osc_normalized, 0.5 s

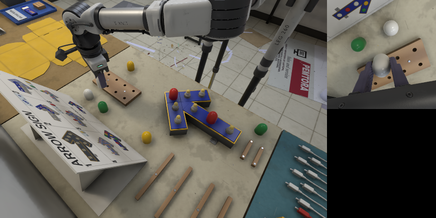R 753 -256 89, 1 1 -100, -25 -97 -1, 33. Base. Camera 977 205 548, -48 -36 -80, -64 77 4

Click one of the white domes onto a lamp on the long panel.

[-0.312, 0.657, 0.057, -0.008, 0.001, 0.000, 0.60, 0.000, 0.000, 0.000]
